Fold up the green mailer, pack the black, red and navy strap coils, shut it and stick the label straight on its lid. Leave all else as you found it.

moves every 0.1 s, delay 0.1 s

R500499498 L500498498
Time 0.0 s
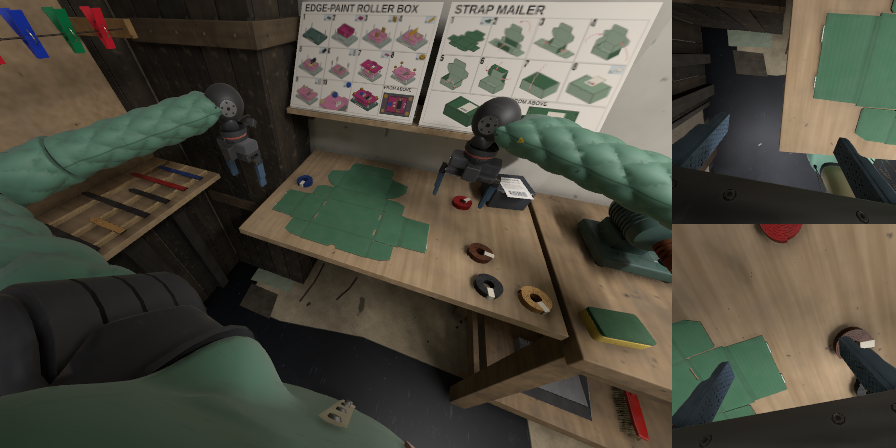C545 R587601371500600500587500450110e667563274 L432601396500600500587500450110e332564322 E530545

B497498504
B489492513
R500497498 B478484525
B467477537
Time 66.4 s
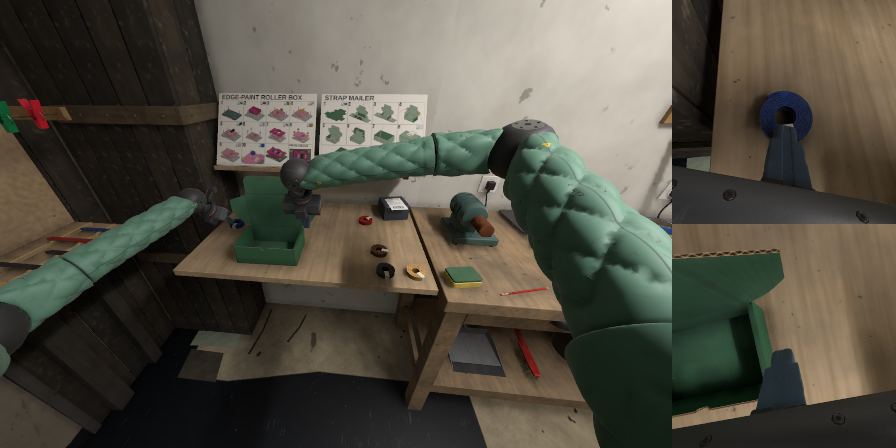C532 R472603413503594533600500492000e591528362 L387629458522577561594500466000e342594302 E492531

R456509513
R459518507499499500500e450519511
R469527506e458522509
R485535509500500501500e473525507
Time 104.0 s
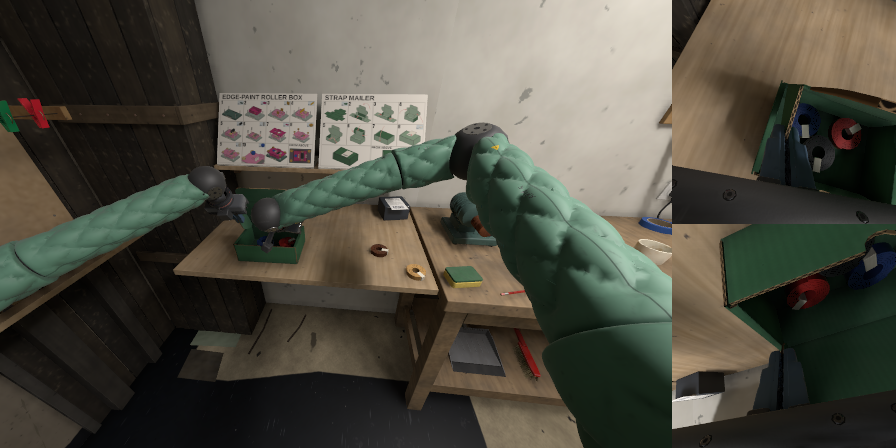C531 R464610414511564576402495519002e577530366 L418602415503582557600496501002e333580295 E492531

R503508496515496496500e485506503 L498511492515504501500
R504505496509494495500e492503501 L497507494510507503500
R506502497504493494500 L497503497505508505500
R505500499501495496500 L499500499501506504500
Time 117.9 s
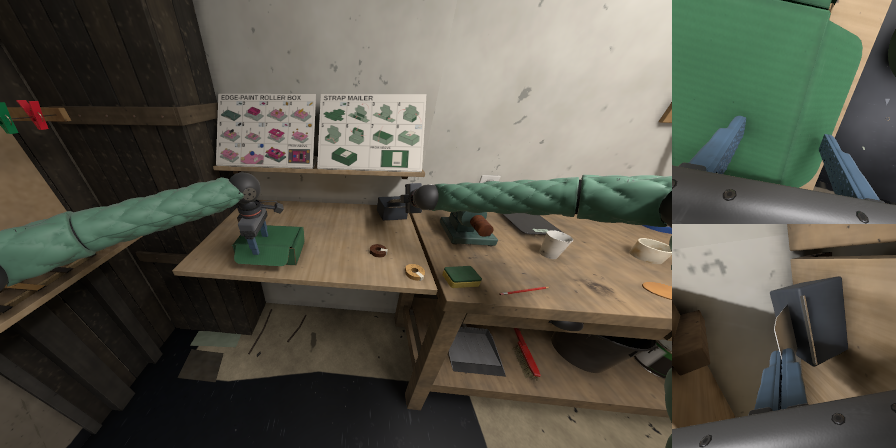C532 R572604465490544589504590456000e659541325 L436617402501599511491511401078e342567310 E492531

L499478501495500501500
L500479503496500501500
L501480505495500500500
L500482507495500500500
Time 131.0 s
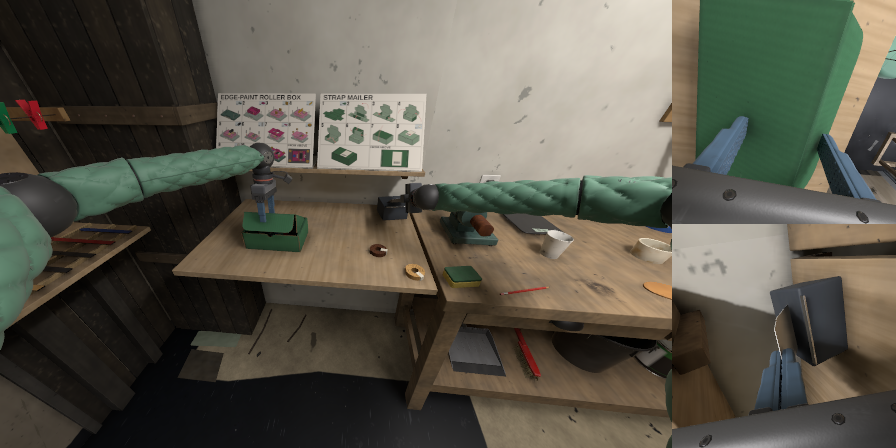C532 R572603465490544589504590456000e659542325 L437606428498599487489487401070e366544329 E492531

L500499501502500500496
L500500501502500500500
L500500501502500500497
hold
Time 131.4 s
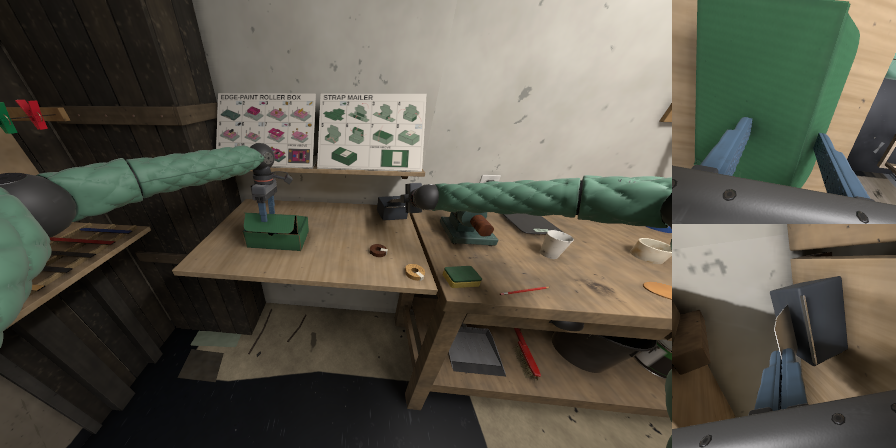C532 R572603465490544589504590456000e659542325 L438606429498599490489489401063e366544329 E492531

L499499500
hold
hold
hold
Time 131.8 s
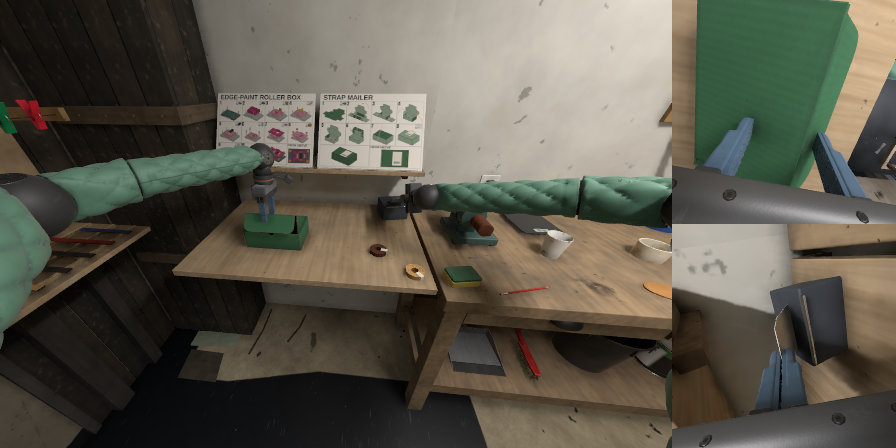C532 R572603465490544589504590456000e659542325 L438606429498599490489490401063e366545329 E492531

hold
L499490499495500500511
L499482498490500501540
L500481497487500501500
L500485495486500501500e530499517
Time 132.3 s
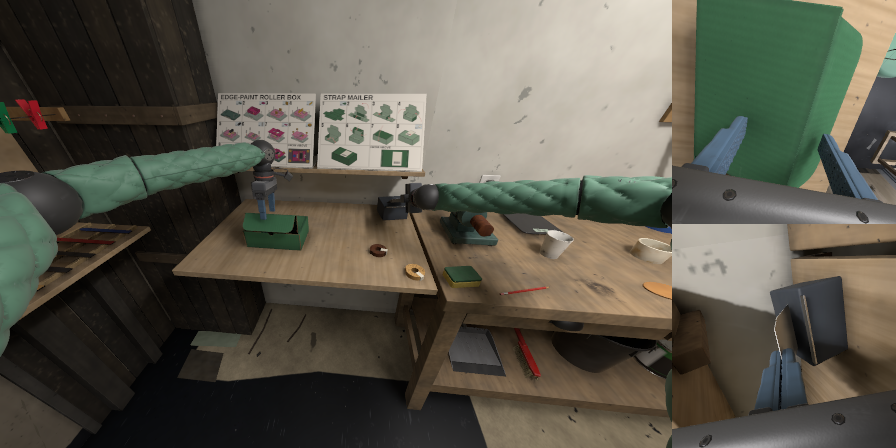C532 R572603465490544589504590456000e659542325 L438602429498598483489483402086e369544331 E492531

L499490496491500501500
hold
hold
L499498498500500500500
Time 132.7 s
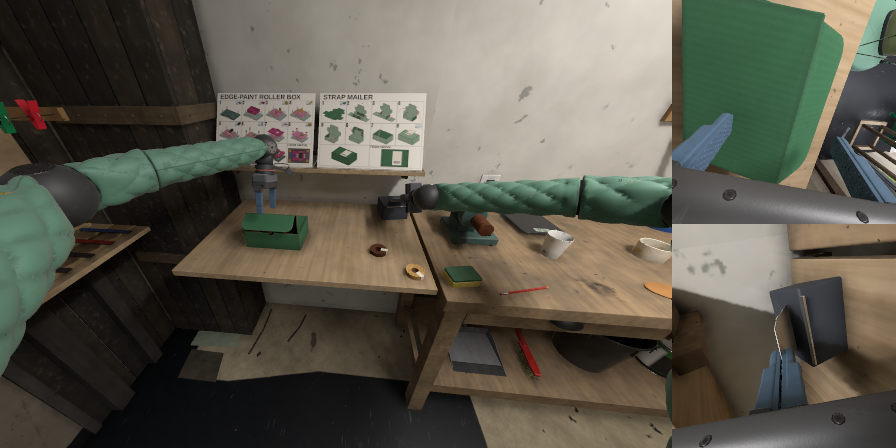C532 R572603465490544589504590456000e659542324 L437599428497595470490470405103e374542334 E492531

L499499498501500500503
L499502496508500499500
L498504493515500498504
L498503491518500498500
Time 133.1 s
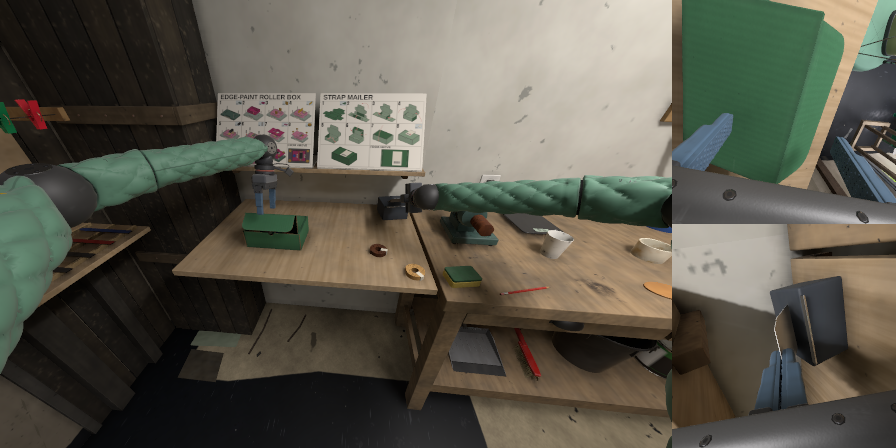C532 R572603465490544589504590456000e659542324 L437599428497597474490474404104e372542332 E492531

L498503491519500498500
L499504492519500498500e476503483
L498505493519500497503
L499507494516501498500
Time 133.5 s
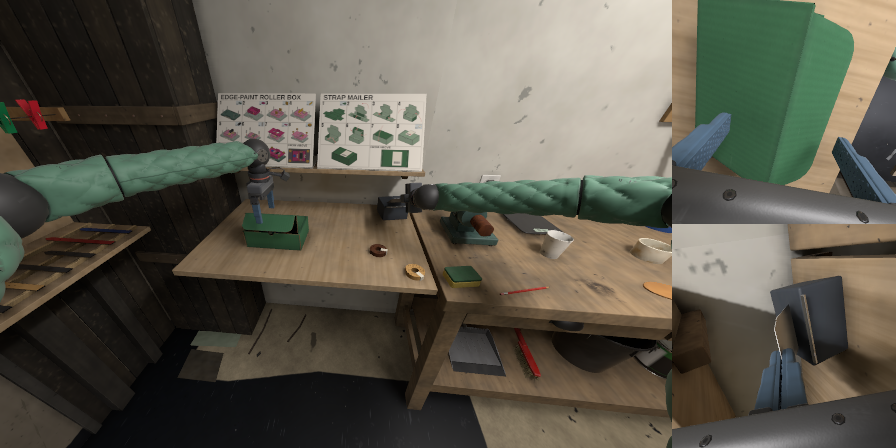C532 R572603465490544589504590456000e659542325 L437601425499600502489502401107e358542323 E492531

L499511495513501498500
L499515499508500499500
L499517502504500499495
L500512502500500500500
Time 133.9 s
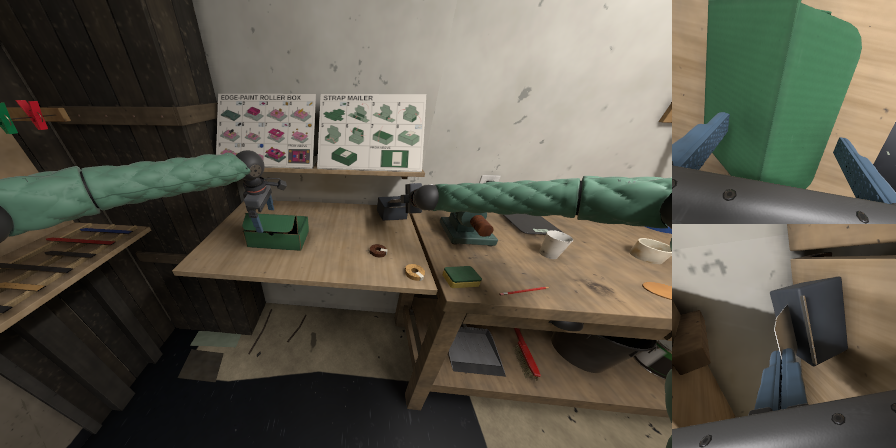C532 R572604465490544589504590456000e659542325 L437607424502598521489522403110e351546318 E492531

L499504501
L500499502501500500495
L500499502505500499500
L499500502506500499495
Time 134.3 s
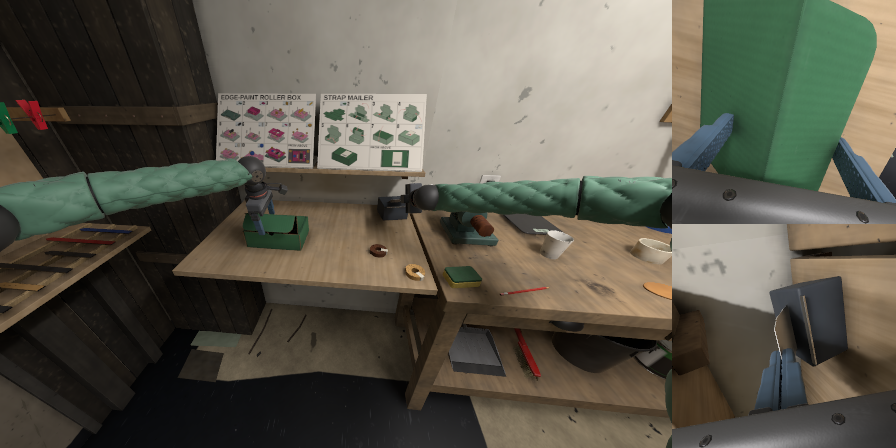C532 R572604465490544589504590456000e659542325 L437610425502597522489522403101e351547318 E492531

L499499503505500499500
L499499503504500499495e504503504
L500498503504500499500e504502504
L500498503502500500495
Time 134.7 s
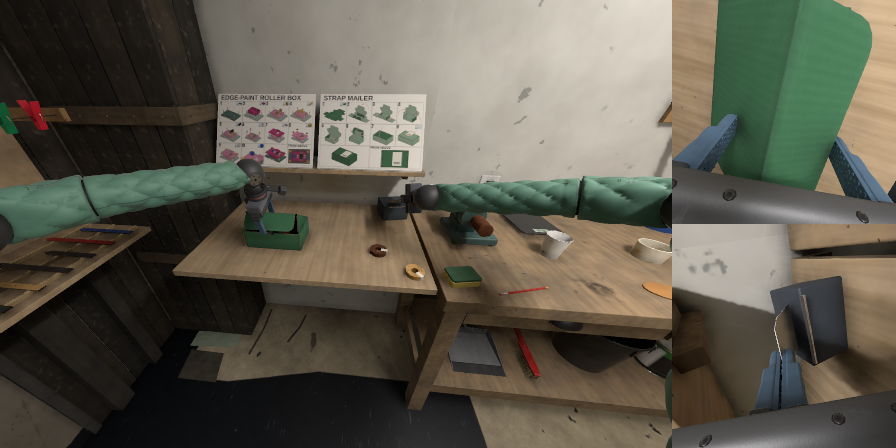C532 R572604465490544589504590456000e659542325 L437609427504595531489531405093e349547317 E492531

L500495504501500500500
L500495504500500500495
L500494504
L500495504500500500495
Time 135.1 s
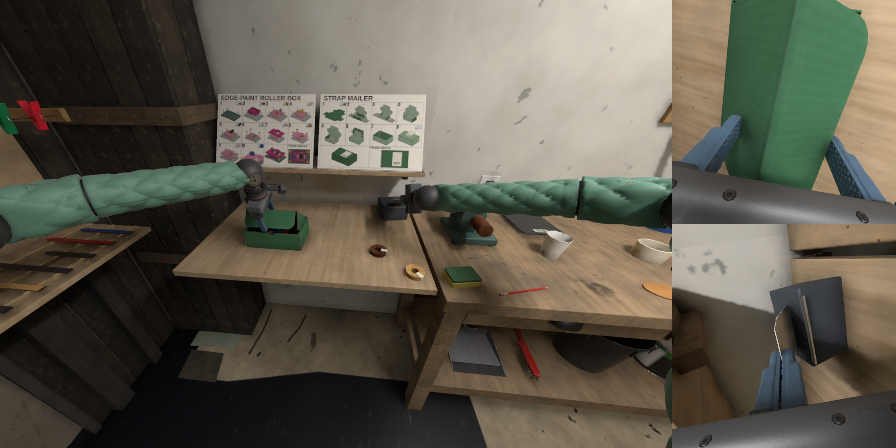C532 R572604465490544589504590456000e659542325 L437608429504594534489534407086e349547317 E492531

L500494504501500500500
L500497503502500500495
L500497503504500500500
L500499503505500499496
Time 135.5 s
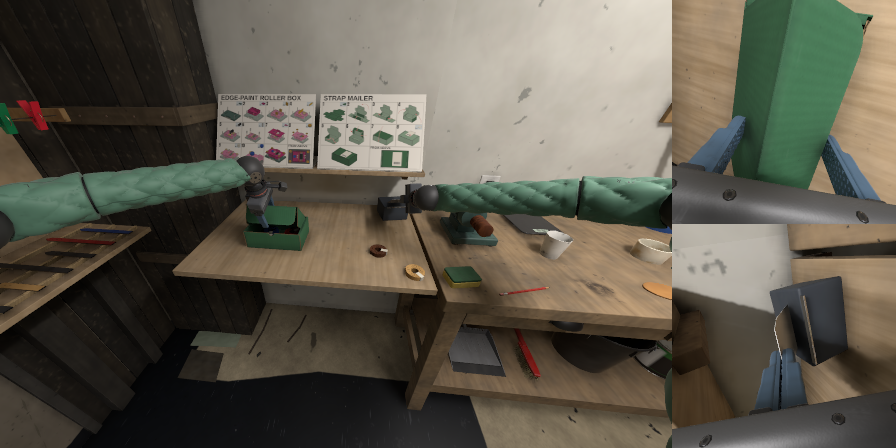C532 R572604465490544589504590456000e659542325 L438606431504593537489537408078e350547317 E492531

L500499503506500499500
L499499503506500499497
L499498503506500499535
hold
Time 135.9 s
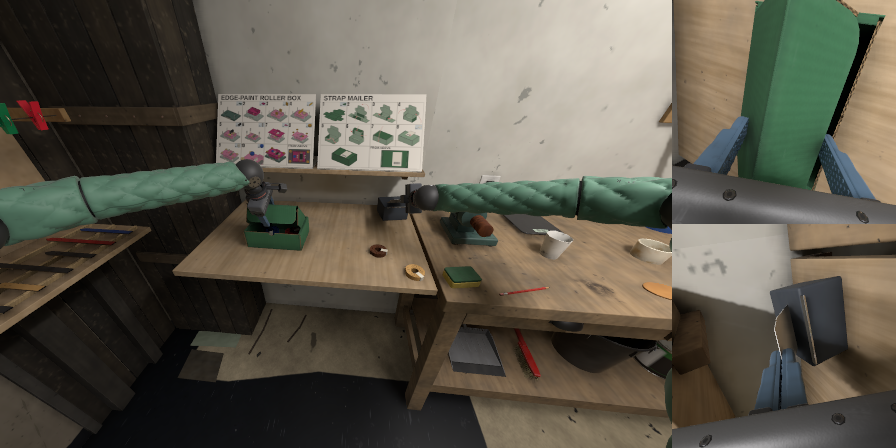C532 R572604465490544589504590456000e659542325 L438607433505589545490545411072e348548316 E492531

L500499499501500500500
hold
L499498497
L497495490494500501500
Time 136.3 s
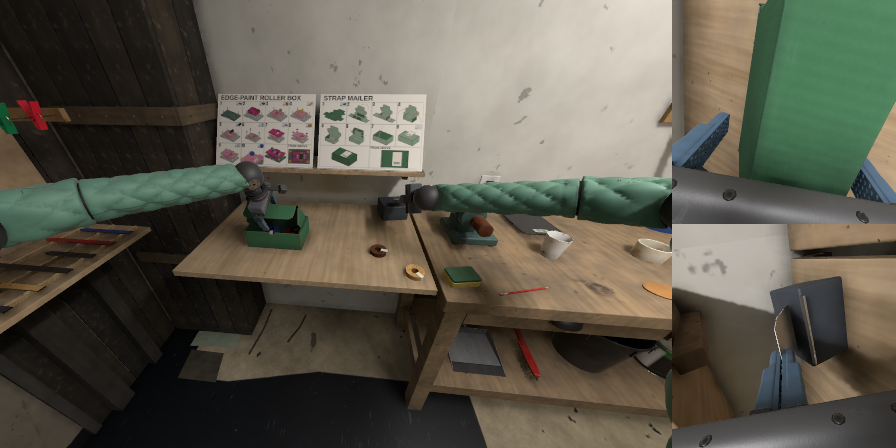C532 R572604465490544589504590456000e659542325 L438607433505588547490547413109e348548315 E492531

L496492482488500502500e509491507
L498488482484500502500
L498486485482500502500
L499486491481500502500
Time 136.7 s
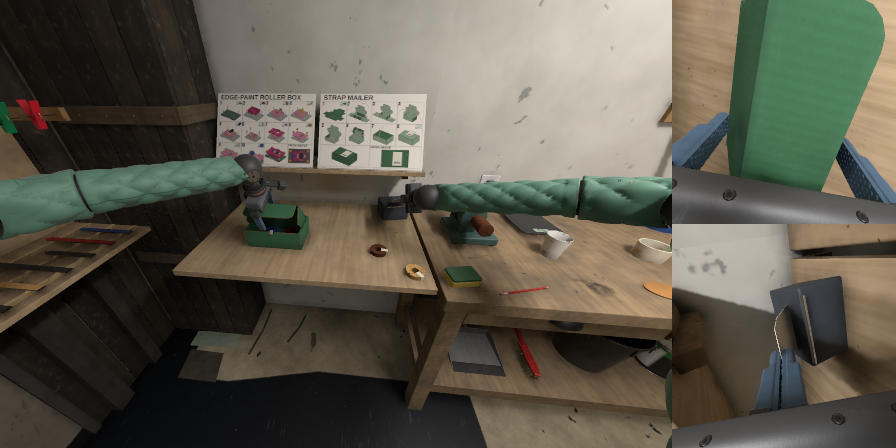C532 R572603465490544589504590456000e659542325 L437604428503594534489534407109e349544316 E492531

L499487494480500502500
L499489497481500502500
L499491499482499502500e532497524
L500493501482499502500
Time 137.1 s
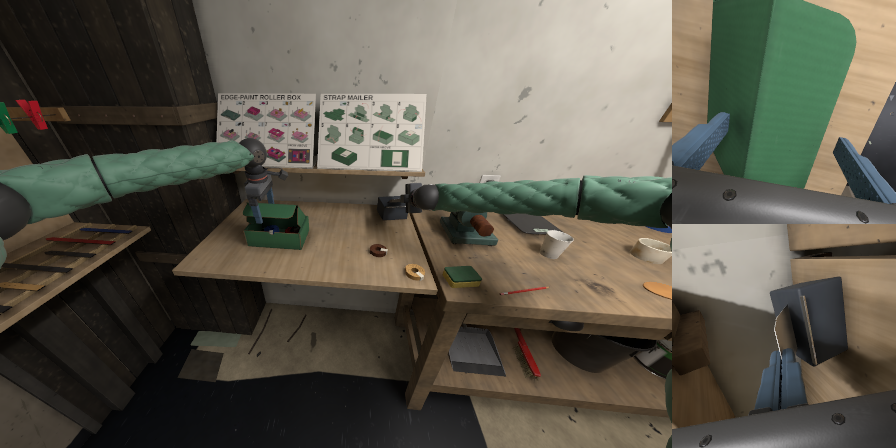C532 R572604465490544589504590456000e659542325 L437599426500600507489507401109e357541322 E492531

L500494503484500502500
L499497502490500501500
L499498499
hold
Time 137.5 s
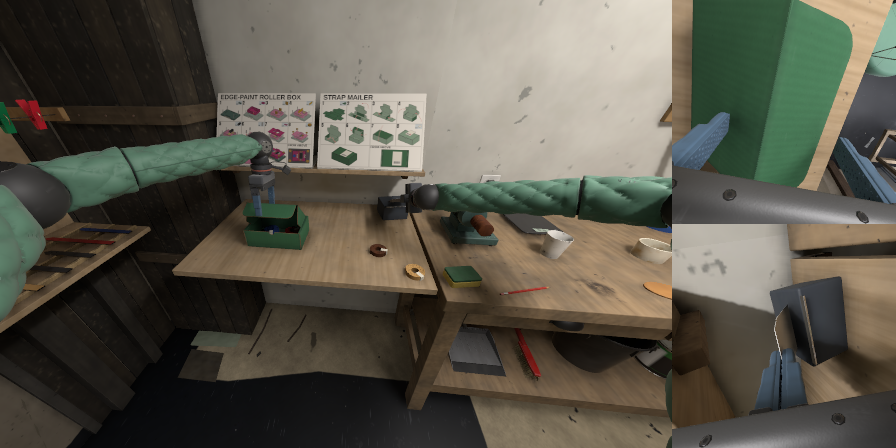C532 R572604465490544589504590456000e659542324 L437597427498599484489484402109e367540329 E492531

hold
L500503506494500501500
L501508514487500502500
L503511518483500502500
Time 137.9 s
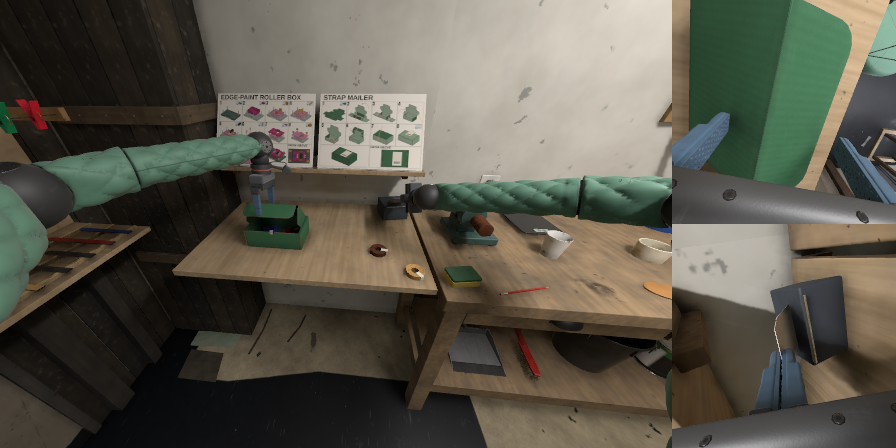C531 R572603465490544589504590457000e659542325 L437597428498598481489481402109e370540331 E492531

L502509516485500502500
L501506507491500501500
L499503499498500500495e519505509
L497502496505500499500e503502502
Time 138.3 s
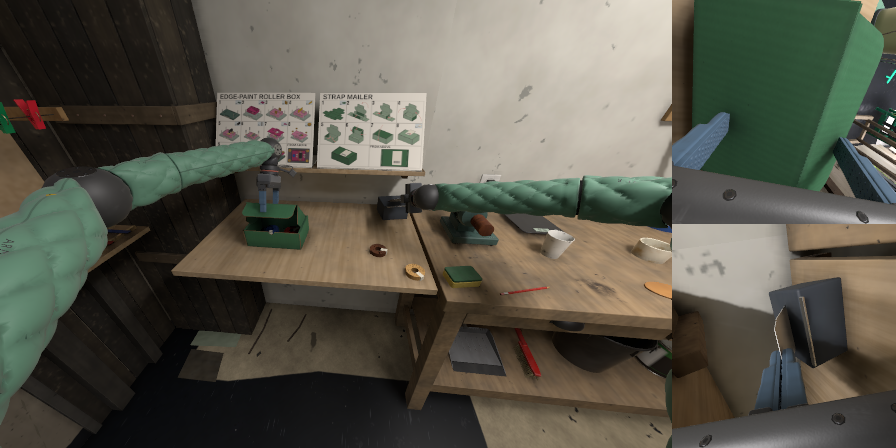C532 R572604465490544589504590456000e658542324 L438602434495592461490460409109e385545339 E492531

L498505496510500499500
L499508498511500499495
L500508500511500499500
L500507500509500499495
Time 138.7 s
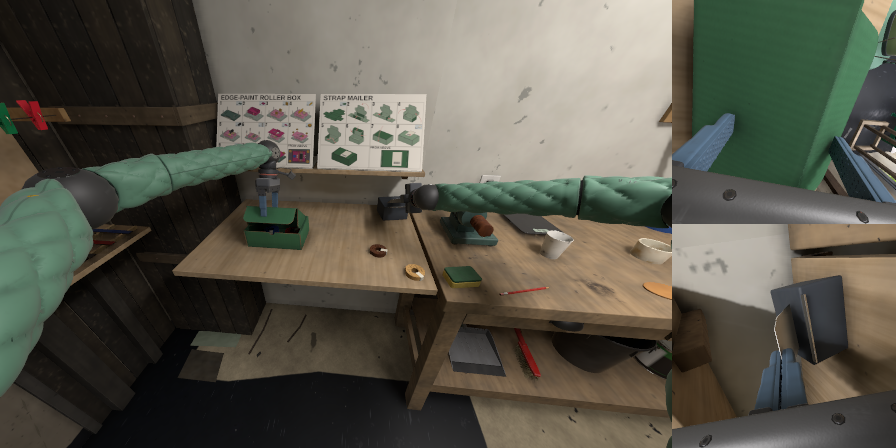C532 R572603465490544589504590457000e659542325 L438605434497596473490473404099e378545336 E492531

L500505500508500499500
L499502501505500499496
L499501501503500499500
L500500502502500500495
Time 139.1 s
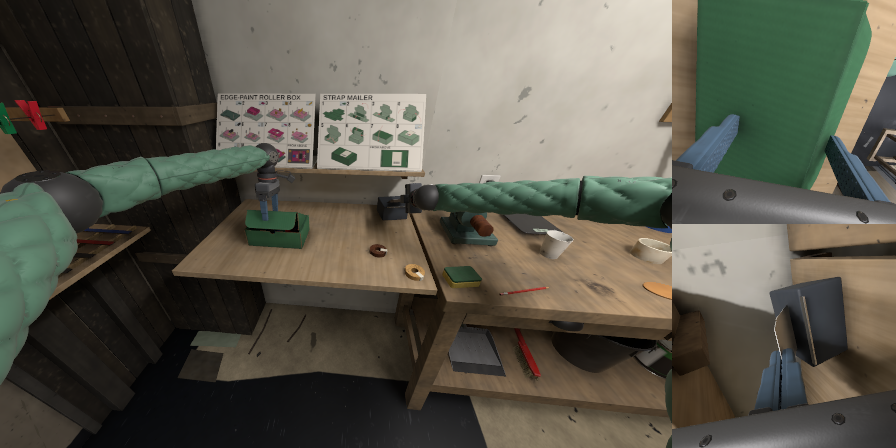C532 R572604465490544589504590456000e659542325 L438607434498598482489482402091e374545334 E492531

L500500502502500500500
L500500502503500500496
L499500501503500499500
L499499500502500499496
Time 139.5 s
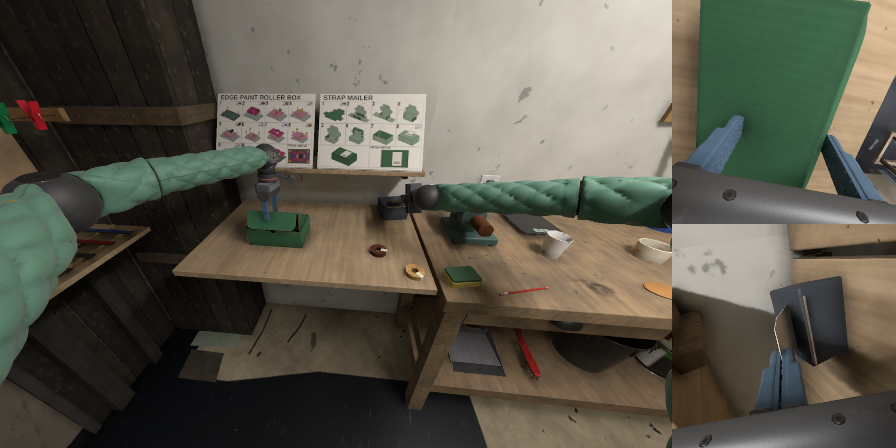C532 R572604465490544589504590456000e659542325 L438608436498599485489485402082e374545334 E492531

L499499501502500500500
L499499501502500500496
L500499501502500500500
L500499501501500500496
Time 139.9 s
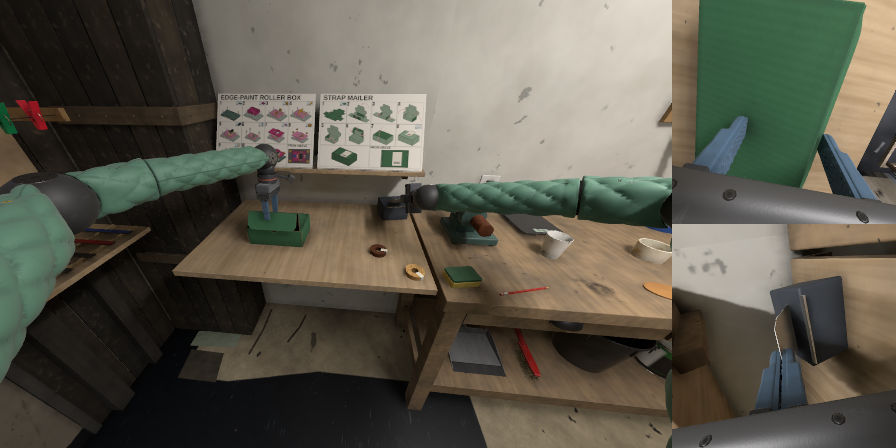C532 R572604465490544589504590456000e659542325 L438608436498599488489488401074e373546334 E492531

L500499501501500500500
L499499501501500500496
hold
L499498500
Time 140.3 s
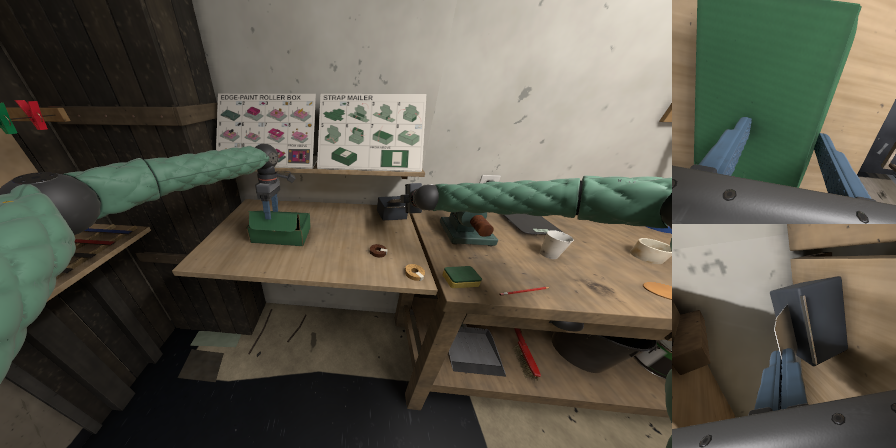C532 R572604465490544589504590456000e659542325 L438608437498599489489489401067e373546334 E492531

hold
L500499499
hold
hold
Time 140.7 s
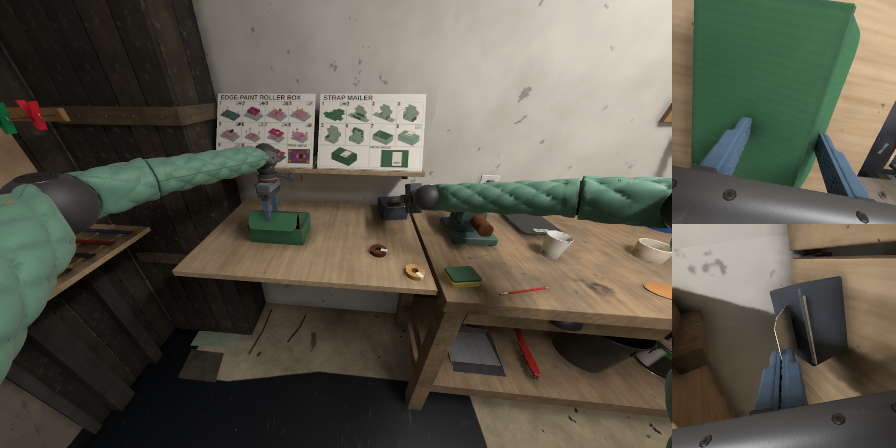C532 R572604465490544589504590456000e659542325 L438608438498599489489489401067e373546334 E492531

hold
L499499499500500500540
L499499499500500500540
L499499499500500499540
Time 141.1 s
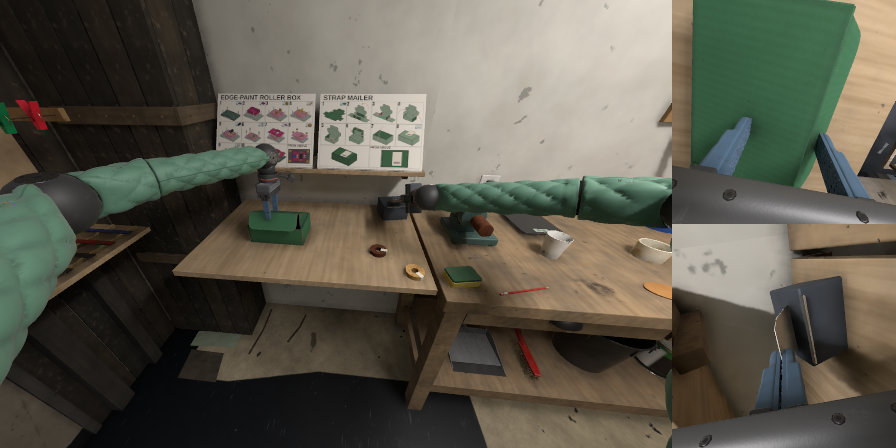C532 R572604465490544589504590456000e659542325 L439608438498599489489489401068e373546334 E492531

L499498498500500499531
L499498498
hold
L499498493504500500500e499500499
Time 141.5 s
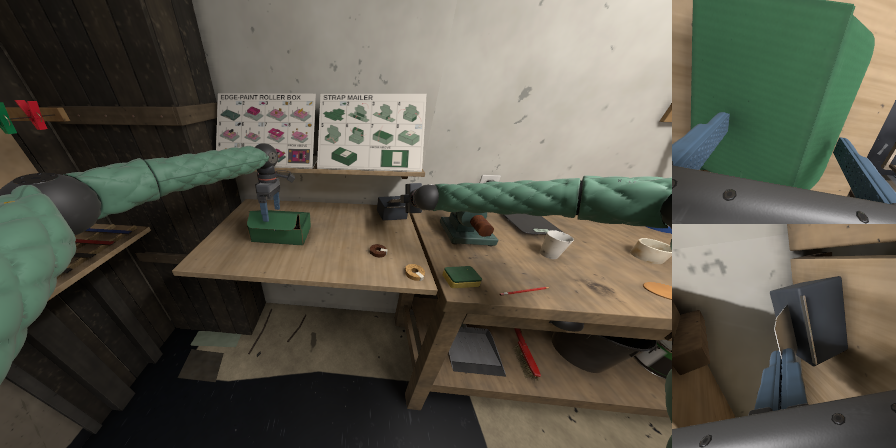C532 R572604465490544589504590456000e659542325 L439608437499599489489489401110e373546334 E492531

L497497484511500499500
L496498481516501498500
L497503486518501498500
L499507494518500498500
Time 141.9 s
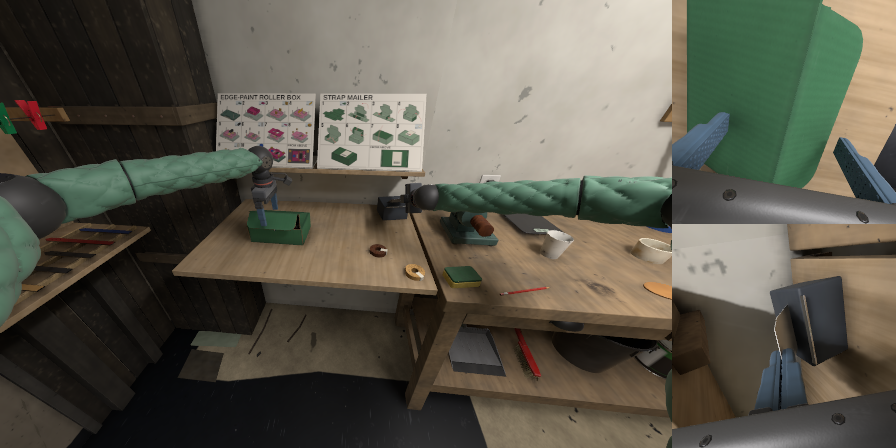C532 R572603465490544589504590457000e659542325 L438608432500599510488510401110e360544325 E492531

L500509500518500497500e484509489
L500507501514500498500
L499501499507500499500
L499499498
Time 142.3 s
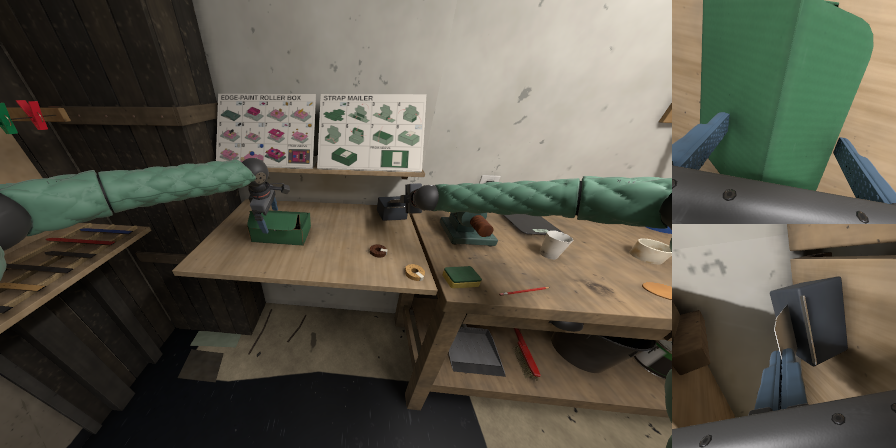C532 R572604465490544589504590456000e659542325 L438611432503596529489529405110e354546320 E492531

hold
hold
L500500503498500500497
L501501507497500500495
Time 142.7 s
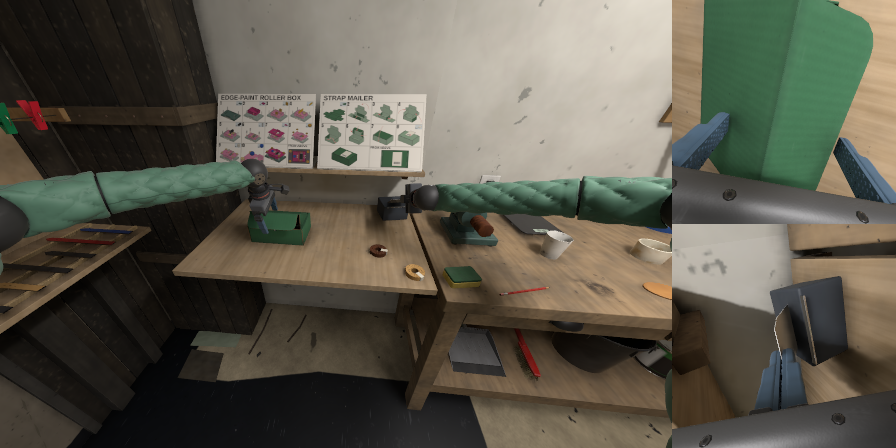C532 R572604465490544589504590456000e659542325 L438612433503596528489528405110e354546321 E492531

L502502507500500500500
L501502505504500500500
L499501504506500499500
L499501503507500499500
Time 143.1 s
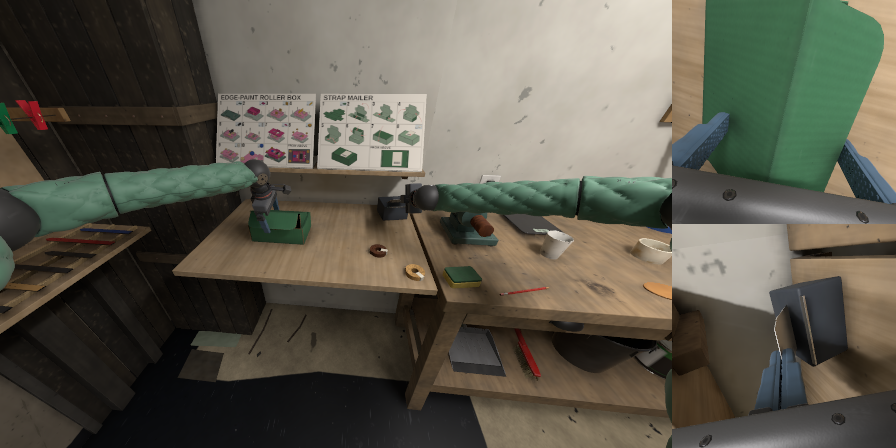C532 R572604465490544589504590456000e659542325 L439613435503595530489530405110e355547322 E492531

L500501504507500499500
L500500504506500499495
L500496505
L500492505498500500495
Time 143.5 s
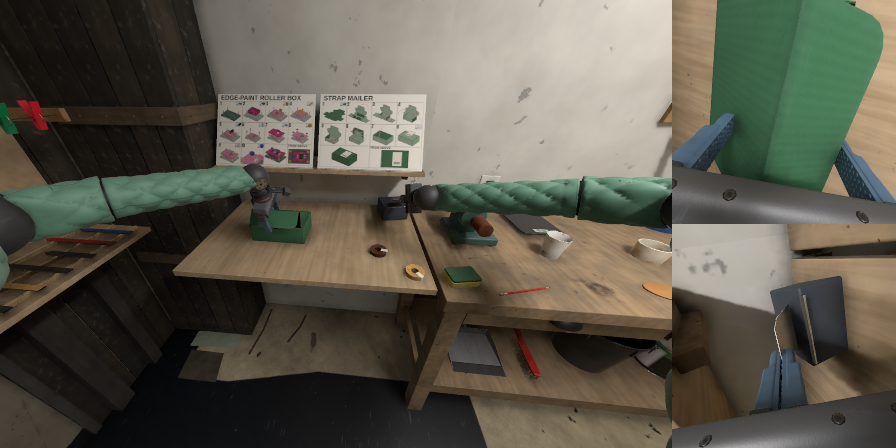C532 R572604465490544589504590456000e659542325 L439613438504592539489539409100e354549321 E492531

L500489506
L500490505496500501495
L500489506
L500491506498500500495
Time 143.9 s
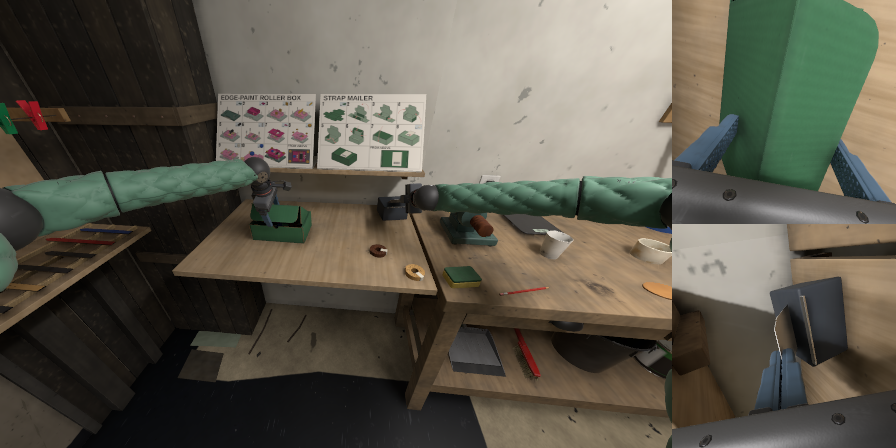C532 R572604465490544589504590456000e659542325 L439610441504593535489535407092e356547322 E492531

L499493505502500499500
L499498503505500499495e503502502
L499499501505500500500
L499500498502500500495
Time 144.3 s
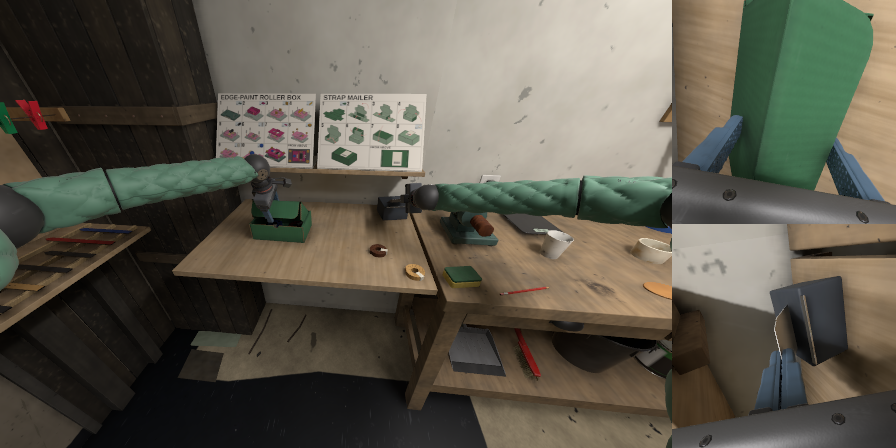C532 R572603465490544589504590456000e659542325 L439607443505592540489540409083e357546323 E492531

hold
L499501498499500500495
hold
hold
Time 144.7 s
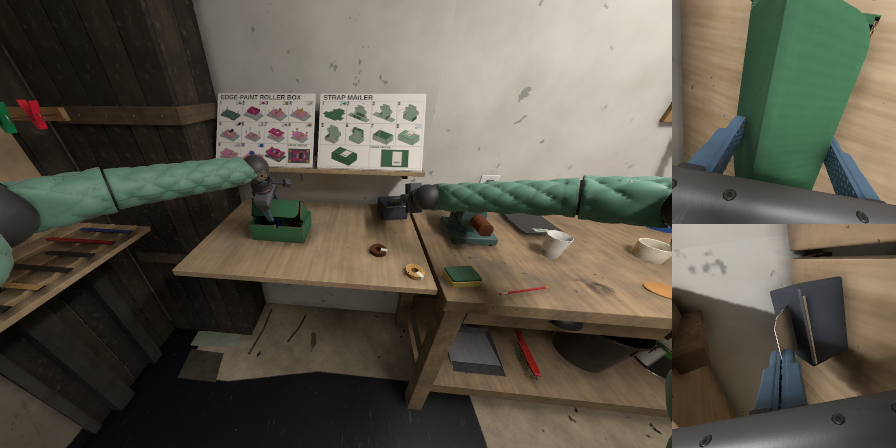C532 R572603465490544589504590456000e659542325 L439607443505591542489542410079e356545322 E492531

L499502499499500500500
L499502501500500500495
L499503501
L499504501497500500495
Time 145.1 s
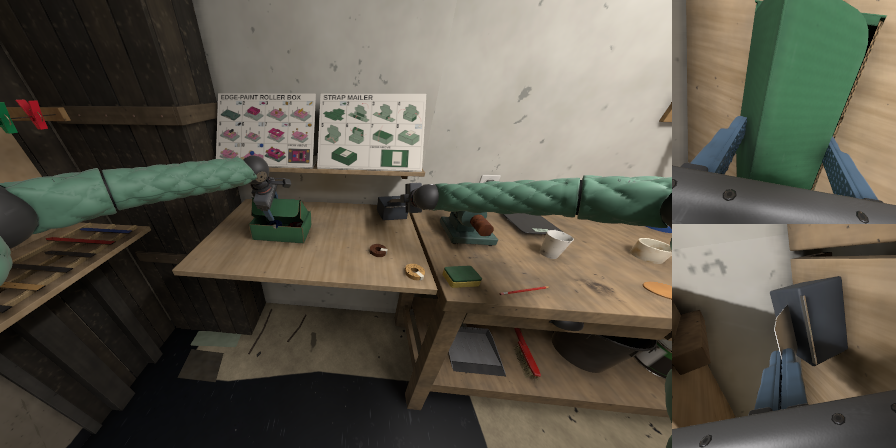C532 R572603465490544589504590456000e659542325 L439606444505589544490545411076e356546322 E492531

L500505502496500501500
L500506502495500501500
L499507501498500500500
L499507500501500500495
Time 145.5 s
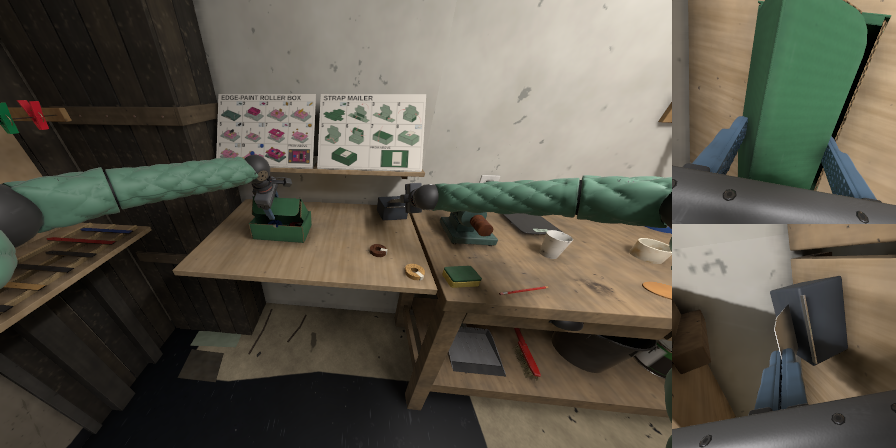C531 R572603465490544589504590456000e659542326 L440606446505590544489544411074e357546323 E492531

L498506499503500499500
L499505498503500499500
L499504498504500500495
L499503500504500500500
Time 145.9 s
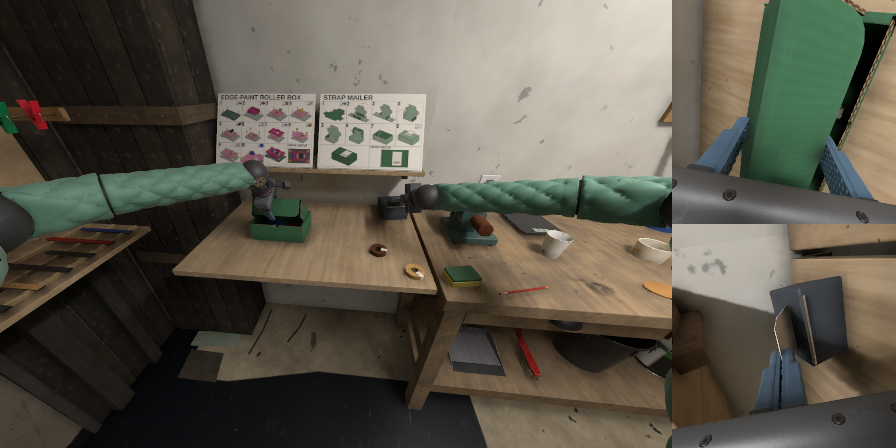C531 R572603465490544589504590456000e659542325 L440607446506585553490553416069e354547321 E492531

L500505502497500500495
L500507506490500501500
L501512508486500502495
L500515509484500502500
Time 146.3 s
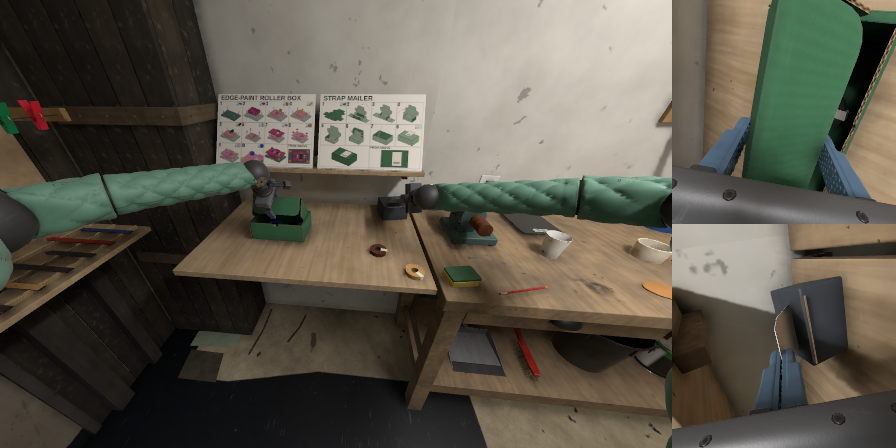C531 R572603466490544589504590457000e659542326 L440606449506585552490552415067e355548322 E492531

L500518508481499502505e536506527
L499519506479499502505e538505527
L499519501482499502505
L498518497486499502505
